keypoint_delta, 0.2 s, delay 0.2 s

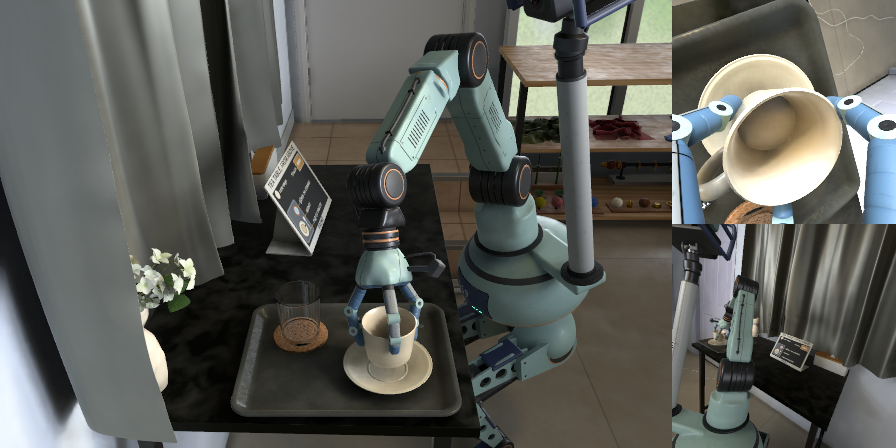R 64 651 779, 5 90 -44, -81 -22 -54, 78, tips 0 -50 147, 39 21 146, -41 21 146. Base. Camera 725, -2 49 87, 100 3 0

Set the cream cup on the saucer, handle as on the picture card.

R499513497488498492512505508t500509499i486494498m516491497 B500500500
